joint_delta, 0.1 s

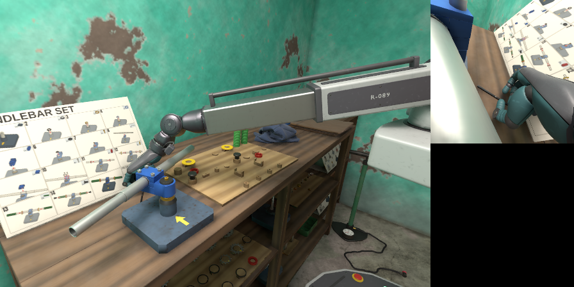R joints -52 78 284 20 -46 -22, 518 700 8, -14 3 -99, 41 91 -3, 2, tips 18 32 104, 18 63 105, 6 36 87, -8 31 78, -18 32 70. Torso joints 687. Base. Camera -169 892 433, 78 -52 -36, -55 -83 2

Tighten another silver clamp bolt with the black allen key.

R500500500500499500501t500500500i500500500m501500500r500501499l500500500
